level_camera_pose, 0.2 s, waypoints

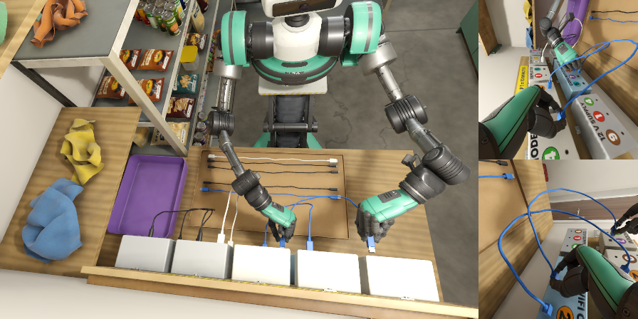R 21 821 100, -3 70 -72, 100 -3 -8, 3, tips 16 33 125, 16 59 126, 7 45 63, -10 43 56, -22 42 51. L 224 662 80, -9 70 -71, 99 3 -10, 3, tips 16 -34 124, 16 -60 125, 6 -45 63, -10 -43 57, -22 -41 52. Base. Camera 1034, -13 90 41, 99 14 0
R505705275497570428600497492003t500500500i500500500m500500500r500500500l500500500 L556666270491570429599503490003t500500500i500500500m500500500r500500500l500500500 B500500500

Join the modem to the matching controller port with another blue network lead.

R505706274497571430600499496001t501509498i501492498r500499500l501499501 L556666268488573433599504487001t501493498i501507498r499500499
